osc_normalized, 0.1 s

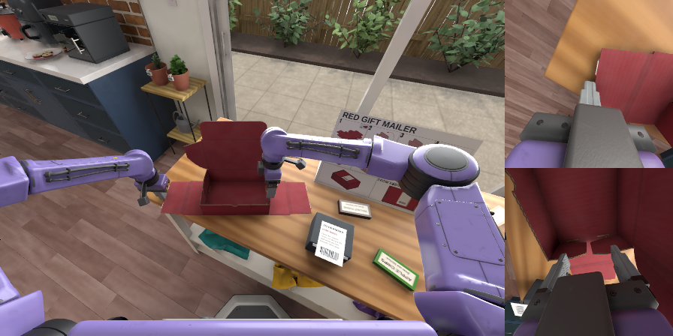R 515 -62 87, 1 0 -100, 100 3 1, 80. L 511 352 18, 9 3 -100, -3 -100 -3, 0. Base. Head 0 50. Camera 125 1 645, 64 0 -77, 0 -100 0

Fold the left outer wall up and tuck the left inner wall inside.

[0.000, 0.000, 0.000, 0.000, 0.000, 0.000, -0.70, -0.003, -0.024, 0.050, -0.156, -0.041, 0.028, 1.00, 0.000, 0.000, 0.000, 0.000, 0.000]
